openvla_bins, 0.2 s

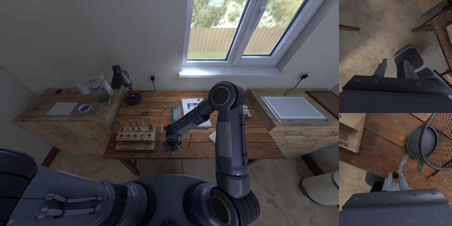R 15 244 755, 0 64 77, 87 -38 32, 17. L -470 333 368, 0 64 77, 64 -58 49, 47. Base. Head 0 50. Camera 780, 0 -64 -77

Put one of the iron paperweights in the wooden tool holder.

102 111 113 128 135 137 1 128 128 128 128 128 128 109 128 128 128 128 128
